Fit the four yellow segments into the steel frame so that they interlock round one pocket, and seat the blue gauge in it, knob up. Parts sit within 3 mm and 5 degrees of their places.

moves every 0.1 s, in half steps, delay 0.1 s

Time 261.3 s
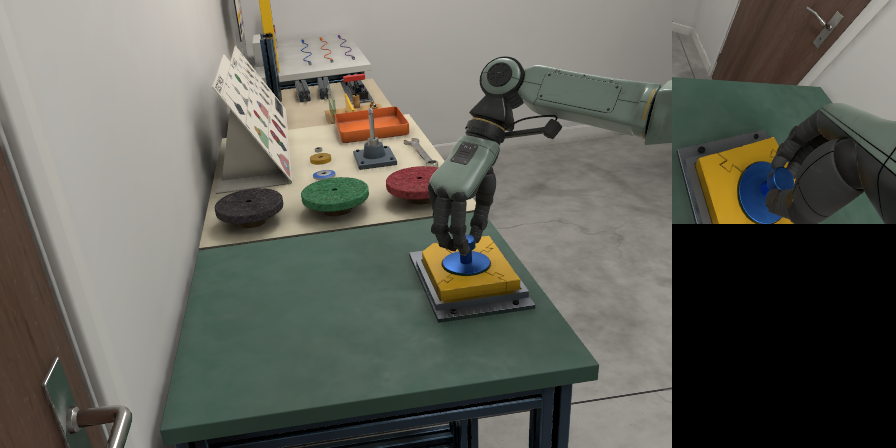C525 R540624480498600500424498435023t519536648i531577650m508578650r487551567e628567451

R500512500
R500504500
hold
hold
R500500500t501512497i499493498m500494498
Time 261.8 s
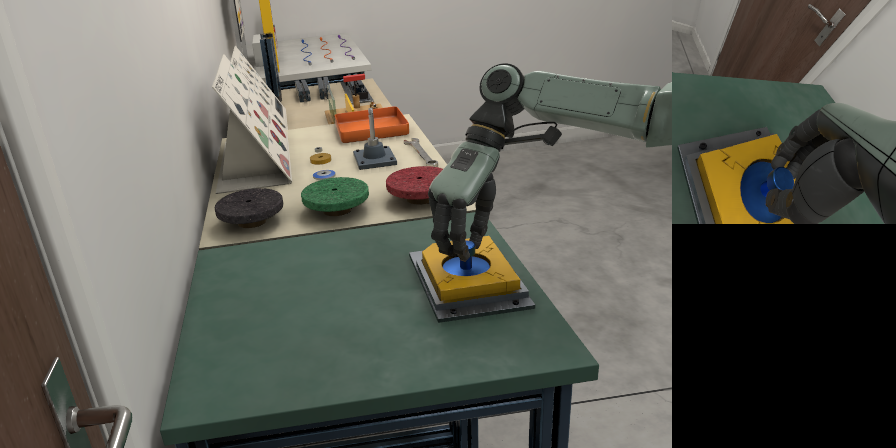C525 R540626480498600500424498435023t519536648i531577650m508578650r487551567e628567451

R500502500t501500500i500499500m500499500
Rt500499500i500501500m500501500
R502498500
R500486500500502500500t500500499i500501500m500501500
R498470502500506500500t500499500i500501500m500501500
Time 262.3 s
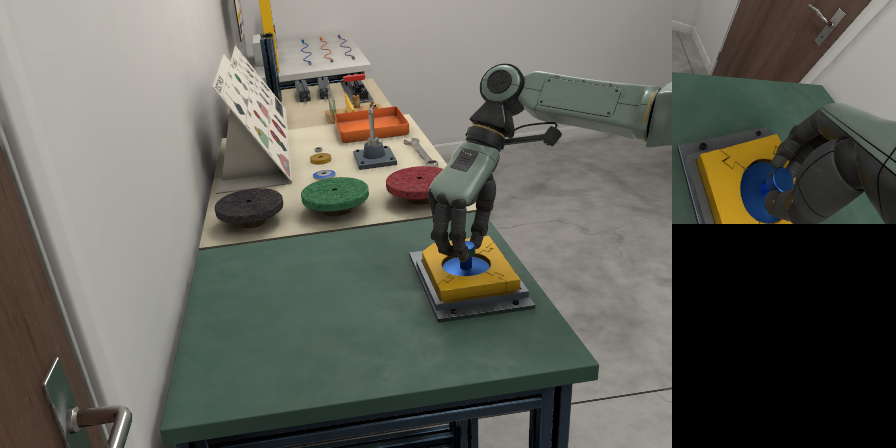C525 R540626480498600500424498435027t520533649i531579650m508580650r487551567e628567451

R497458507498516500500t500495500i500505500m500505500r500500501
R496454511498526500500t500492501i500509500m500508500r500498506
R494452515500534500500t500489501i500511500m500510500
R495454517500540498500t500489500i500511500m500510500r500499506
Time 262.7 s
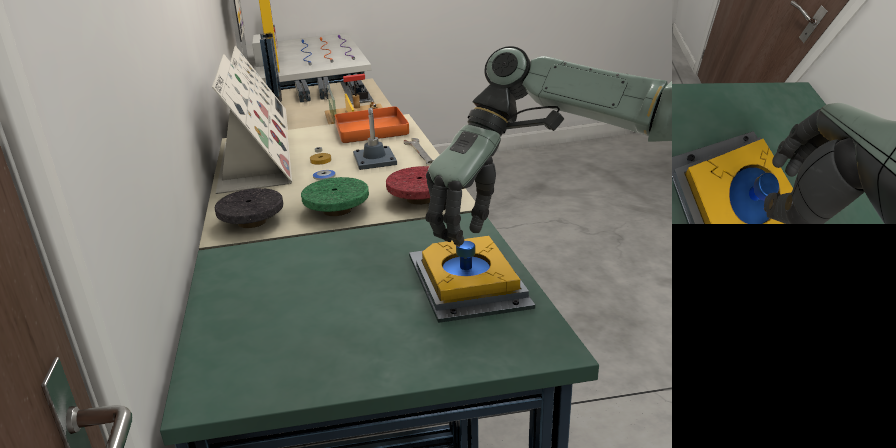C525 R539616482497600499415497447039t519528649i531585650m508586650r487550571e631567449

R497454521500540498500t500488500i500511500m500511500r500499506
R500452522500540498500r500499506
R502454524502536498500
R503458522502530498500
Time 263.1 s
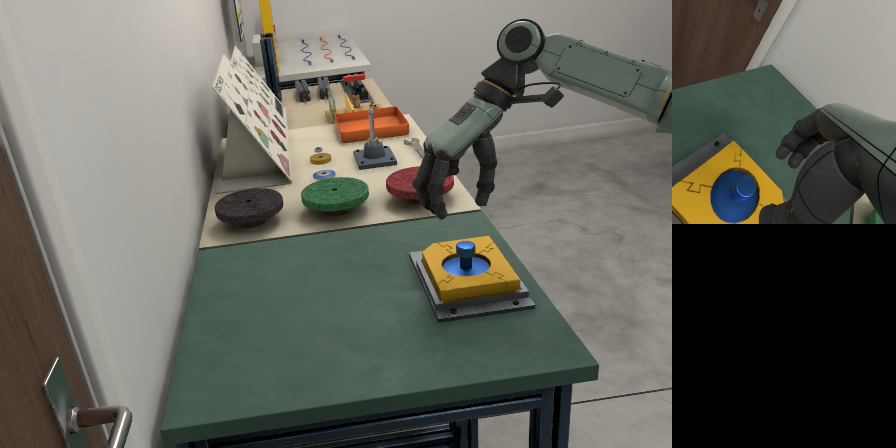C525 R538606487499600500403499476063t519515649i531597650m508598650r487548578e633568447

R503468516500522500500
R502480510500514500500
R501492506
R500496502500502498500
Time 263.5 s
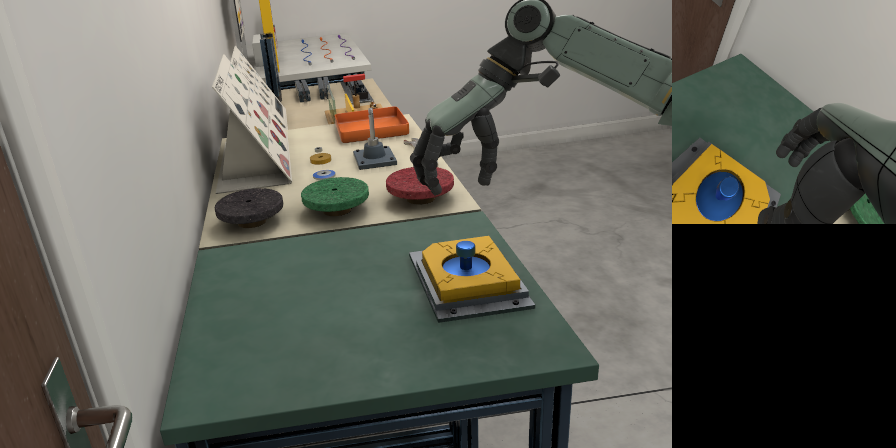C525 R539600490499600500400499490065t519514649i531598650m508598650r487548579e633568447

hold
hold
hold
hold
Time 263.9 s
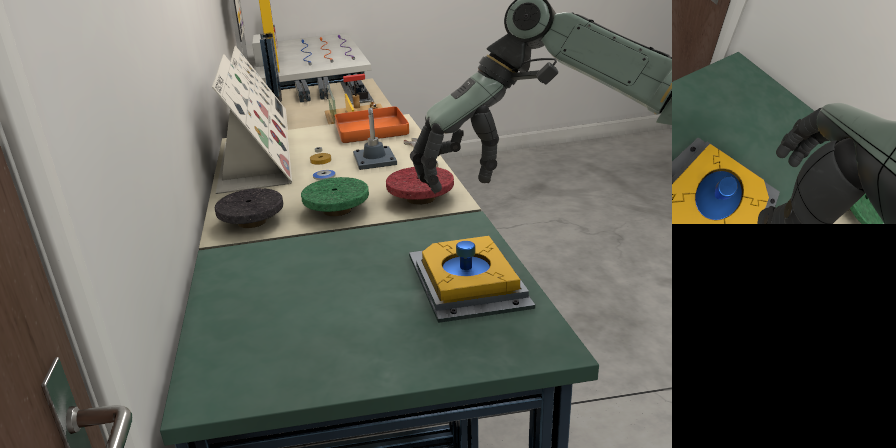C525 R539599490500600500400500491065t519514649i531598650m508598650r487548579e633568447

hold
hold
hold
hold
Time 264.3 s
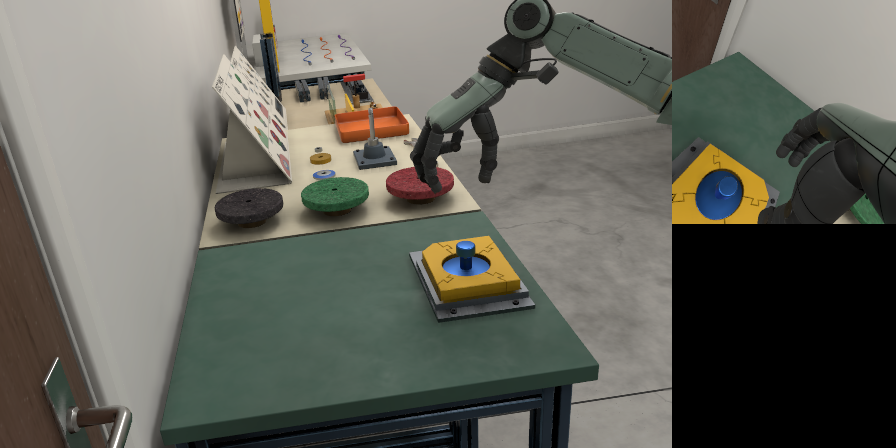C525 R539599490500600500400500491065t519514649i531598650m508598650r487548579e633568447

hold
hold
hold
hold
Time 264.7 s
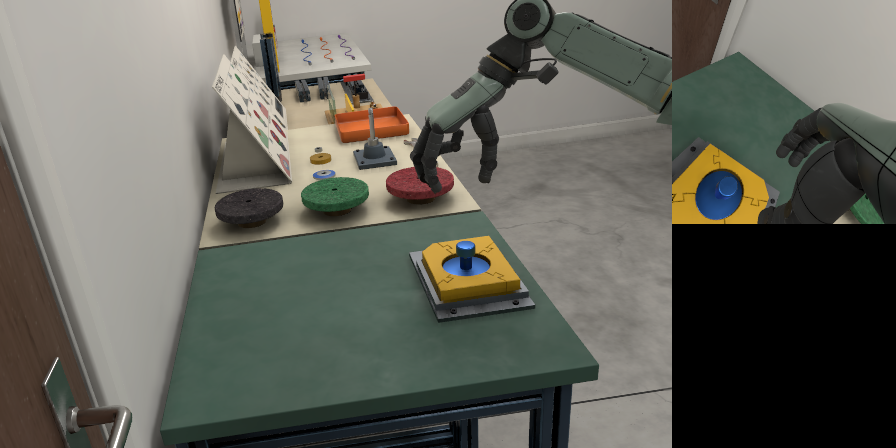C525 R539599490500600500400500491065t519514649i531598650m508598650r487548579e633568447

done
